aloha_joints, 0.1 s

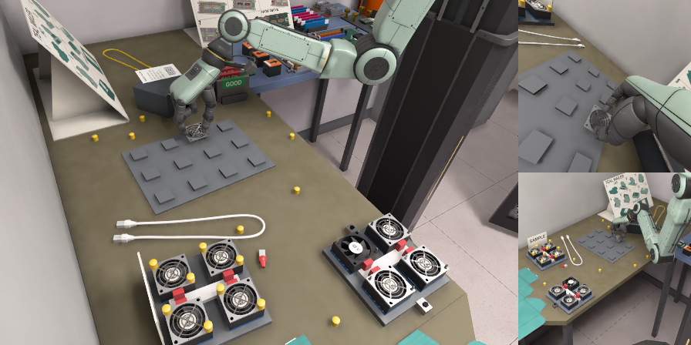R joints 41 8 97 22 -75 -36, 535 -276 39, 1 1 -100, 100 -9 0, 22, tips 20 28 149, 20 85 150, 8 53 77, -13 50 69. Torso joints 745. Base. Camera 889 398 594, -48 -55 -69, -79 61 5
[0.715, 0.148, 1.694, 0.380, -1.311, -0.622, 0.19, 0.020, 0.028, 0.149, 0.020, 0.085, 0.150, 0.008, 0.053, 0.077, -0.013, 0.050, 0.069, 0.745, 0.000, 0.000, 0.000]

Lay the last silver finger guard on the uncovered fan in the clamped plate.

[0.690, 0.136, 1.791, 0.360, -1.381, -0.569, 0.06, 0.020, 0.035, 0.147, 0.021, 0.078, 0.149, 0.008, 0.053, 0.076, -0.013, 0.052, 0.068, 0.745, 0.000, 0.000, 0.000]
